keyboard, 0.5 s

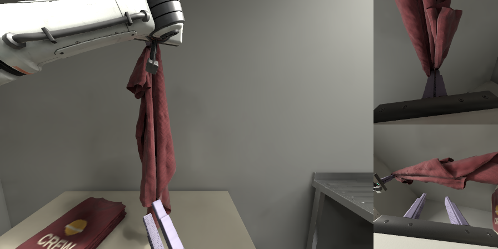R -95 292 308, -55 -51 66, -46 85 27, 61. L -125 -221 459, -33 -26 91, -94 0 -34, 3. Base. Head -5 8. Camera 614, 0 14 99, 100 0 0

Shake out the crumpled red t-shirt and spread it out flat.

R> d6 f39 w24 k24 q10 j23 L> x3
